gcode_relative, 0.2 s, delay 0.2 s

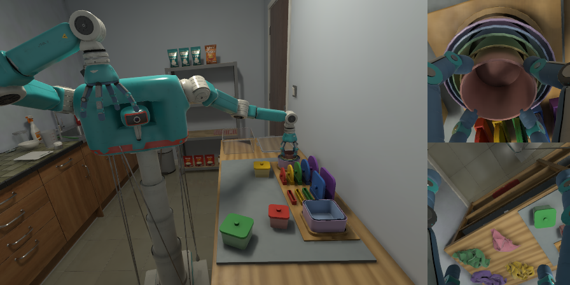R 355 0 1386, 0 0 -100, 0 100 0, 126, tips 0 -73 123, 72 0 123, 0 72 123, -72 0 123. L -101 789 956, 0 0 -100, -32 95 0, 65, tips 0 39 123, 39 0 123, 0 -40 123, -40 0 123. Base. Camera 1001 215 1485, -93 11 -34, 15 99 -9

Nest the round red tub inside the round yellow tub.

T2 G91 G1 X-0.5 Y0.3 Z-1.4 A0.0 B0.0 C0.0 S59.0
T2 M100 (thumb) 0.0 8.3 1.5
T2 M100 (index) 11.5 0.0 2.5
T2 M100 (middle) 0.0 -12.6 2.8
T2 M100 (ring) -12.6 0.0 2.8
